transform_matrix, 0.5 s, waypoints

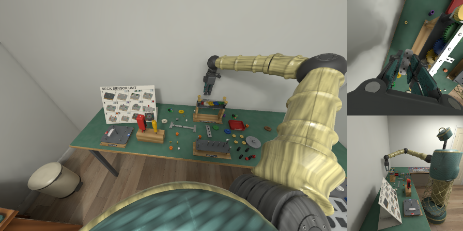R 746 -616 212, 0 0 -100, -91 42 0, 20. Base. Head -24 44. Camera 125 -39 726, 66 -30 -69, -41 -91 0
matrix: -0.421 -0.907 0.000 0.746 -0.907 0.421 0.002 -0.616 -0.002 0.001 -1.000 0.212; gripper: 0.020
base: 0.000 0.000 0.000
head: -0.426 0.766

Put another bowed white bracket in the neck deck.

matrix: -0.649 -0.761 -0.006 0.748 -0.761 0.649 -0.002 -0.500 0.005 0.003 -1.000 0.240; gripper: 0.000
